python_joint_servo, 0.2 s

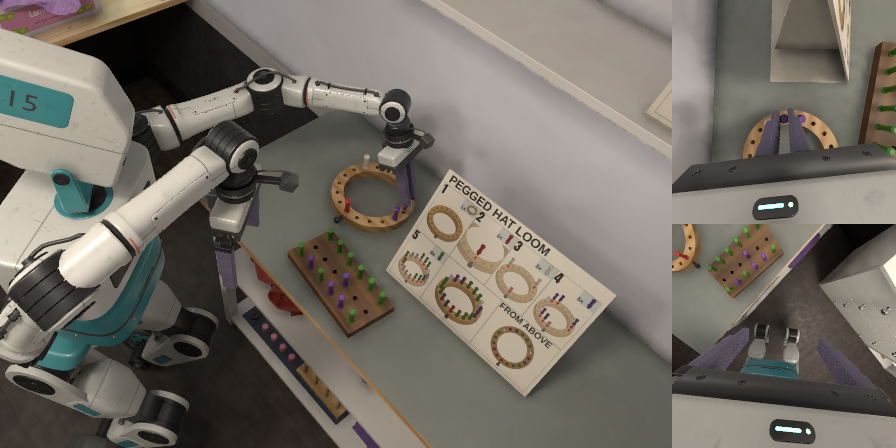R joints 149 10 -112 77 -32 98 -120, 372 -25 316, 0 0 -100, 0 -100 0, 128. L joints 100 41 -96 47 103 -78 -22, 669 380 88, 30 -16 -94, -45 -89 1, 14. Torso joints 212. Base. Camera 590 -592 1178, -6 61 -79, 98 19 8
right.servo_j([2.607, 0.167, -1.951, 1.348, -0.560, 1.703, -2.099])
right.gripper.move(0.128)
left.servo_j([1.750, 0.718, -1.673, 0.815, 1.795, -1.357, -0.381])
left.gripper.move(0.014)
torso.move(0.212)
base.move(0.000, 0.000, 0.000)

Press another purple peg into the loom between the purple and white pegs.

right.servo_j([2.607, 0.168, -1.951, 1.349, -0.560, 1.703, -2.099])
left.servo_j([1.721, 0.734, -1.665, 0.838, 1.792, -1.329, -0.376])
left.gripper.move(0.000)
